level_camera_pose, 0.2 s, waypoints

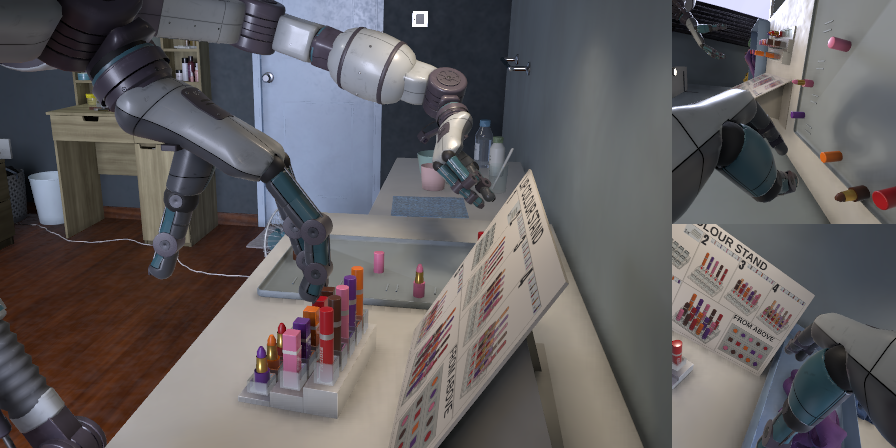R -88 210 550, 0 100 0, 97 0 -23, 119, tips 21 -14 152, 30 130 154, 6 130 155. L 277 321 1220, 58 72 -39, 55 0 83, 14, tips 21 -34 153, 23 -82 155, 8 -54 93. Base. Camera 462, 0 30 96, 100 0 0
R478553388500600500597500477119t500500500i500500500m500500500 L569580555558572461555500583014t500500500i500500500m500500500 B500500500

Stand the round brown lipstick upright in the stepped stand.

R478552388500600500597500477119 L582594562561571464551500586015t499500500i501500501
